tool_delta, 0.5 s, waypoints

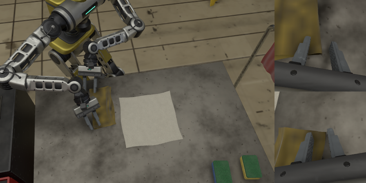R -172 1089 516, 35 77 -54, -83 0 -55, 28. L -212 1089 706, -4 71 -71, -100 0 6, 38. Camera 1986, 2 84 54, 100 -2 0

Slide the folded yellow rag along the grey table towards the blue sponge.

R499490502500500501482 L499489502498500501473
